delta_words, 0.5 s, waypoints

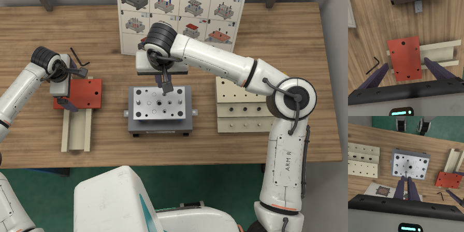R -26 863 322, 0 100 0, -100 0 -2, 11. L -345 1039 357, 0 100 0, 2 0 -100, 128. Base. Camera 1104, 1 97 25, 100 -1 0

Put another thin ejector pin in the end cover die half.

R down 39 close 2
